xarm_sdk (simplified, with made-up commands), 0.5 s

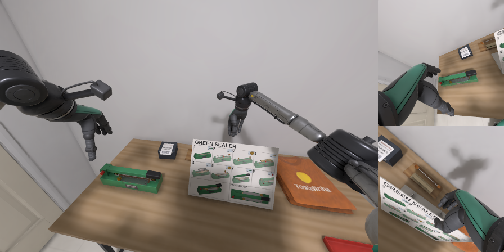R 570 -338 312, -40 16 -90, 85 -29 -43, 33, tips 16 26 123, 21 72 125, 4 76 124, -12 80 122, -28 82 109. L 442 174 433, 1 0 -100, -100 0 -1, 96, tips 15 12 123, 21 -106 124, 4 -106 125, -12 -107 122, -28 -104 102. Base. Head -12 29. Camera 99 -19 660, 85 -18 -50, -20 -98 0
right.set_servo_cartesian([569.6, -338.0, 312.4, -154.5, -1.0, 70.6])
right.set_gripper_position(295)
right.move_thumb(15.6, 26.0, 122.8)
right.move_index(20.9, 72.1, 124.6)
right.move_middle(4.1, 76.4, 124.3)
right.move_ring(-12.4, 80.1, 121.7)
right.move_little(-27.5, 82.0, 109.0)
left.set_servo_cartesian([441.7, 173.7, 433.4, -179.6, -0.1, -90.0])
left.set_gripper_position(850)
left.move_thumb(15.1, 12.0, 123.1)
left.move_index(21.1, -105.7, 124.2)
left.move_middle(4.0, -106.2, 125.3)
left.move_ring(-12.5, -106.9, 121.5)
left.move_little(-28.1, -104.4, 102.2)
base.move(0.0, 0.0, 0.0)
head.move(-11.7, 28.8)

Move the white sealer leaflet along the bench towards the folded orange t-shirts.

right.set_servo_cartesian([577.2, -355.7, 298.4, -151.1, 0.0, 67.5])
right.set_gripper_position(439)
right.move_thumb(15.3, 14.7, 124.0)
right.move_index(20.9, 79.2, 125.2)
right.move_middle(4.1, 78.9, 125.4)
right.move_ring(-12.5, 79.9, 121.7)
right.move_little(-27.4, 82.7, 109.6)
left.set_servo_cartesian([441.6, 174.0, 433.4, -179.6, -0.1, -90.0])
